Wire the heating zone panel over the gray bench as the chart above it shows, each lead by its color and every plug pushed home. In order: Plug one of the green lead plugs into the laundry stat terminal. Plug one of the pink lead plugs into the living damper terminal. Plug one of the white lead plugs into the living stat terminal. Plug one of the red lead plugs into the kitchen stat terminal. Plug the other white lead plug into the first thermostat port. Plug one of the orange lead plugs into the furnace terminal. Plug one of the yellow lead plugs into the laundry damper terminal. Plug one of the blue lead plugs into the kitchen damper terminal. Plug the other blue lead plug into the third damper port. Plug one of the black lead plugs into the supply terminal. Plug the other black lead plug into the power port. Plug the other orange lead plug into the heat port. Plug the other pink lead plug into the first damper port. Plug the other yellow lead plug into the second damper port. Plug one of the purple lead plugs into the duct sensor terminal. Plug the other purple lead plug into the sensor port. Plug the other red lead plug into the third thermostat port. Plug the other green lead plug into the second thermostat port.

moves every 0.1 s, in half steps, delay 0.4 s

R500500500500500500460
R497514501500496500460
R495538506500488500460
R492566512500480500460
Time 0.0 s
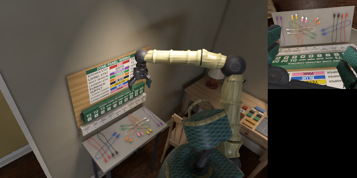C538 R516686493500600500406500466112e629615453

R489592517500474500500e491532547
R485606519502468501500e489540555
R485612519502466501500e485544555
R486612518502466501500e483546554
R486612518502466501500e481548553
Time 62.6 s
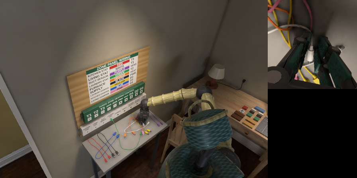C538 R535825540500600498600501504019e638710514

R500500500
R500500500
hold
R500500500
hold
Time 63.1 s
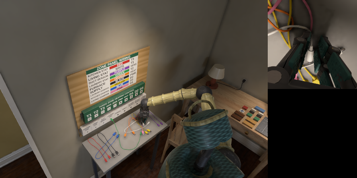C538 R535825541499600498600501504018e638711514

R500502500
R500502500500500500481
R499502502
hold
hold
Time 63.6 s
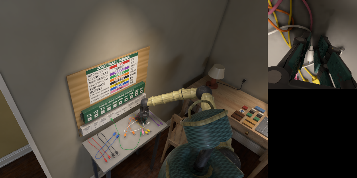C538 R535825541500600498600500504019e638710514

hold
hold
R501480498500498500500
R505462498500494500500
R519460490500476500500e530480495
R537476476500456500500e546490494
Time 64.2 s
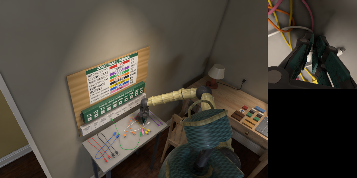C538 R535825541499600498600501504011e638710514

R555490468500438500500e556492493
R566498464499426497500e564494490
R566500464499424497500e562498489
R562502467498428499500e560498488
R547506475498442499500e548504491
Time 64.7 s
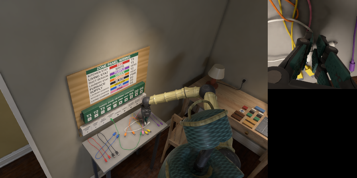C538 R540818539500600499598501522011e644706513

R529514483498458499500
R509524496499476497500
R495526504
R494516503
R497504501
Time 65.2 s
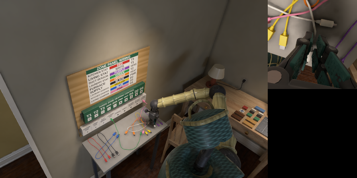C538 R556818530501600499563500577011e661705510

hold
hold
R500508500
R500514500
hold
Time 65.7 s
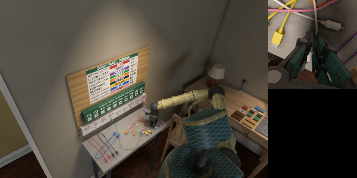C538 R557823530502600499555500584011e659708511

R498502499
R499500497
R499500497499500502510
R500500500499500502508
hold
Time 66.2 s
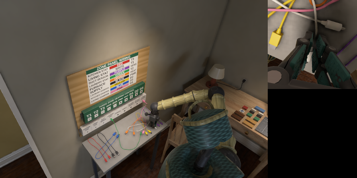C538 R557825530502600499555500583011e659708511

hold
hold
hold
hold
hold
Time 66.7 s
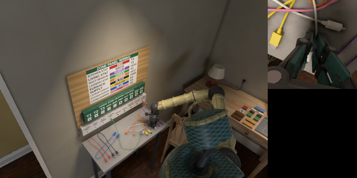C538 R557825530501600498555501583011e659708511

hold
R498500499
R496504500501498498500
R495506502
R495506502
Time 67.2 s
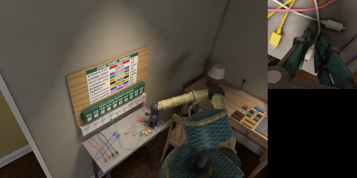C538 R557825530501600498555500583019e659708511

R497508501
R500508500
R500500500
hold
hold
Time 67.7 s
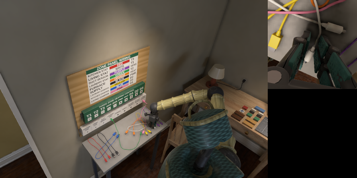C538 R556826530502600499554500584019e658709511

hold
hold
hold
R501500498500500500481
hold
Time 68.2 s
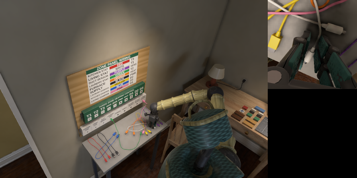C538 R556826530502600499554500584019e658709511

hold
hold
hold
hold
R498498499500500500510
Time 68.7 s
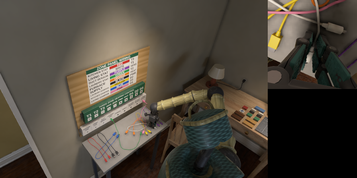C538 R556826530502600499554500584012e658709511

R498498499500500500506
hold
R500500500
R499500502
R495500504
R491500504
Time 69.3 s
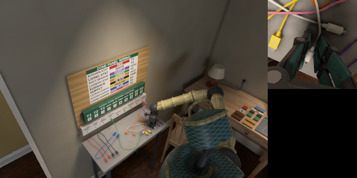C538 R556826530502600499554500584018e658709511

hold
R497500501
R500500500500500500482
hold
hold
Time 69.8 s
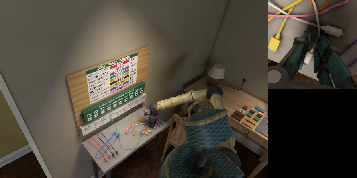C538 R555826531502600499554500584018e657709511

hold
hold
hold
hold
hold
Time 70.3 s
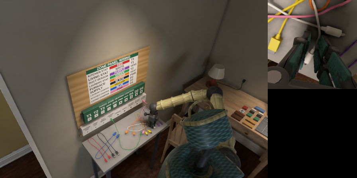C538 R555826531502600499554500584018e656709511

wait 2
R497476501
R495450502500502500500
R478430507500508500500e500470496
R462420512500512500500e483468498
R450410519500514500500e470458498
R442402520500518500500e461456498
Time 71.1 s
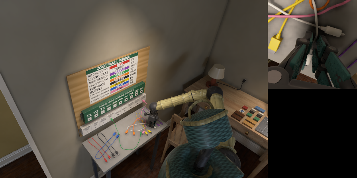C538 R555825531502600499554500584012e657708511

R441400519500520500500e459456497
R442398520500524500500e457456496
R448398518500532500500e461454493
R452394514500542500500e465448489
R461388509500556500500e470442484
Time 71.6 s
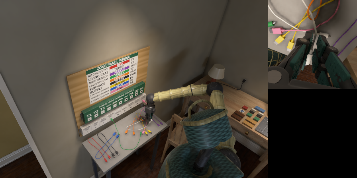C538 R545802535502600499564500577012e652697510

R469386504498566499500e476438481
R479390498498574499500e484436478
R485396494500580500500e491436475
R489398494500582500500
R490398493498582499500
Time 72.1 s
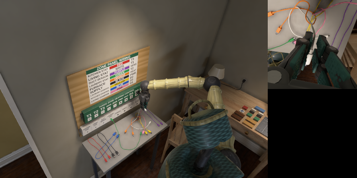C538 R531773539501600498587500549012e642683508

R488396489497584501500e492432464
R488394489500584500500e493434462
R489390486500582500500e491430457
R488388480500580500500e488428453
R487386477499580502500
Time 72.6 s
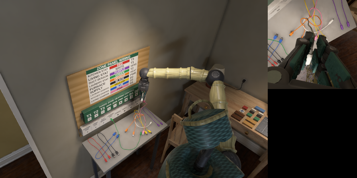C538 R527744538499600497597500476012e639665500

R486386475499578502500
R487386473498576499500
R488384471498576499500e478434439
R486386470500574500500e479438440
R488388471500574500500e475440435
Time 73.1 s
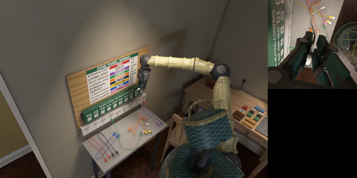C538 R524714534496600498552501414012e637645488

R488386471499574502500e468442432
R486388470500572500500e466446431
R487390473500570500500e463452433
R488404476500564500500e462460439
R491426482500550500500e469472455
